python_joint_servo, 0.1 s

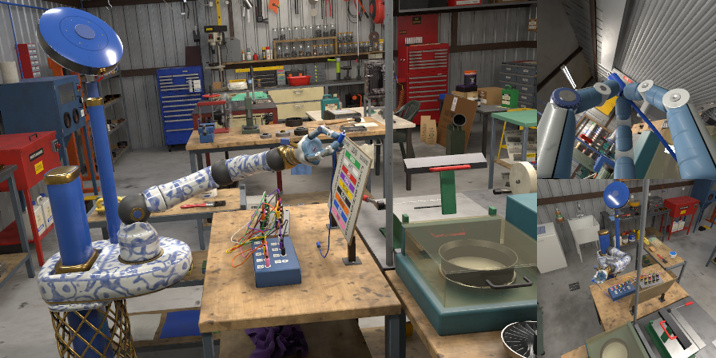R joints -22 77 -104 80 2 -10 -99, 711 -346 1394, 61 -73 30, 20 -23 -95, 7, tips 0 -18 147, 8 1 143, -9 1 143. Torso joints 579. Base. Camera 471 -1662 1685, 3 96 -27, 100 -6 -7
arm.servo_j([-0.386, 1.342, -1.814, 1.388, 0.032, -0.171, -1.735])
arm.gripper.move(0.007)
arm.move_thumb(0.000, -0.018, 0.147)
arm.move_index(0.008, 0.001, 0.143)
arm.move_middle(-0.009, 0.001, 0.143)
torso.move(0.579)
base.move(0.000, 0.000, 0.000)

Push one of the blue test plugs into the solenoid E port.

arm.servo_j([-0.309, 1.347, -1.918, 1.271, 0.074, -0.136, -1.704])
arm.move_thumb(0.000, -0.016, 0.146)
arm.move_index(-0.009, -0.004, 0.131)
arm.move_middle(0.008, -0.004, 0.132)
